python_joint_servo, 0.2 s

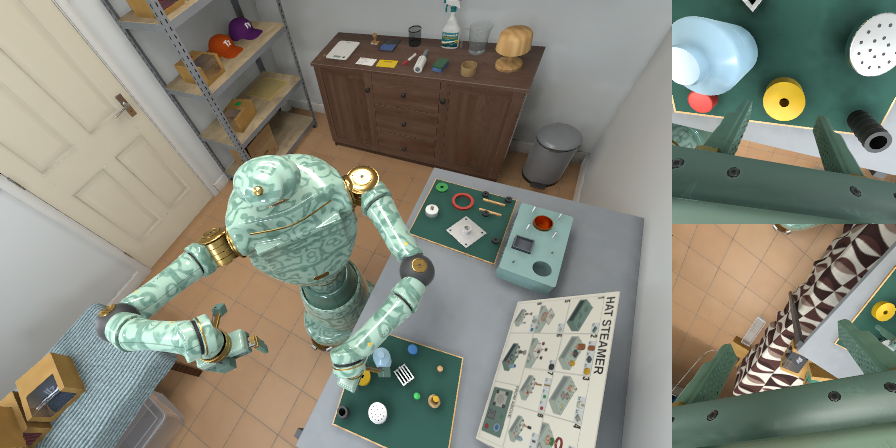R joints 127 54 -93 113 -111 128 -164, 408 -245 282, 0 0 -100, 0 100 0, 110. L joints 90 9 -86 77 118 -111 -32, 514 4 68, 0 0 -100, 70 -72 0, 67. Torso joints 318. Base. Camera 698 72 1072, -58 4 -81, 34 92 -19
right.servo_j([2.219, 0.940, -1.622, 1.973, -1.941, 2.231, -2.866])
right.gripper.move(0.110)
left.servo_j([1.563, 0.154, -1.495, 1.346, 2.051, -1.938, -0.556])
left.gripper.move(0.067)
torso.move(0.318)
base.move(0.000, 0.000, 0.000)

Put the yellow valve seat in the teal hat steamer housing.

left.servo_j([1.513, 0.154, -1.497, 1.331, 1.986, -1.900, -0.592])
base.move(0.000, 0.000, 0.001)
